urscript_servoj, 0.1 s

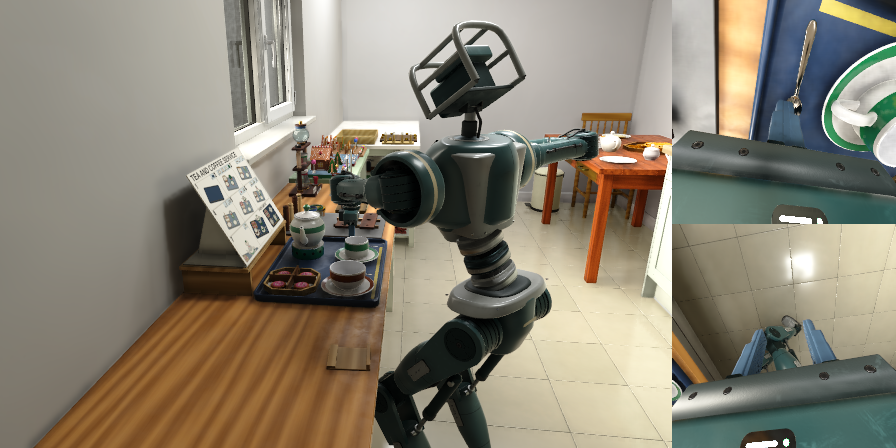R joints 80 111 -88 135 -93 82 -110, 240 -421 873, 0 0 -100, -71 -71 0, 49. L joints 77 -13 -96 36 -95 78 92, 541 -75 769, 0 0 -100, -66 75 0, 0. Torso joints 331. Base. Camera -688 1079 1411, 71 -62 -33, -66 -75 -2
servoj([1.3901, 1.9302, -1.5323, 2.3564, -1.6233, 1.4341, -1.9228]) # right
rq_move(141) # right
servoj([1.3492, -0.2306, -1.6718, 0.6317, -1.6597, 1.3683, 1.6019]) # left
rq_move(255) # left
set_torso([0.331])
set_base([0.000, 0.000, 0.0000])

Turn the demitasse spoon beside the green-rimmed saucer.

servoj([1.3620, -0.2221, -1.6673, 0.6515, -1.6556, 1.3792, 1.6113]) # left
set_base([0.000, 0.000, -0.0003])
